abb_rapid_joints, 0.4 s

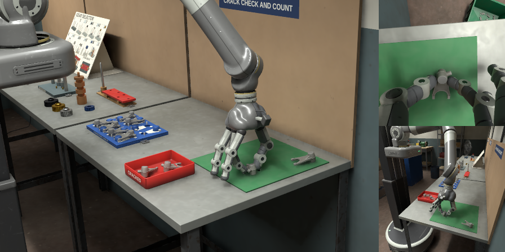R joints -8 74 -40 93 49 41 115, 559 -248 29, -5 -14 -99, -99 10 4, 19, tips 0 -22 175, 30 95 176, 0 20 178, -30 95 176. Torso joints 945. Base. Camera -252 -1370 652, 46 82 -34, 86 -50 -5
MoveAbsJ [-8.0,73.9,-39.9,93.4,48.6,40.6,114.5], vmax, fine, tool0;
g_MoveTo 18.6;
Set_thumb [0.0,-22.2,175.4];
Set_index [30.3,95.0,176.3];
Set_middle [0.0,19.7,178.1];
Set_ring [-30.3,94.7,176.2];
Set_torso [945.0];
Set_base [0.0,0.0,0.0];

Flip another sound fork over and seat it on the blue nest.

MoveAbsJ [-11.2,67.3,-38.6,100.4,47.9,37.5,108.4], vmax, fine, tool0;
g_MoveTo 4.0;
Set_thumb [0.0,-15.0,172.5];
Set_index [30.3,94.6,176.5];
Set_middle [0.0,7.0,173.7];
Set_ring [-30.3,94.6,176.3];
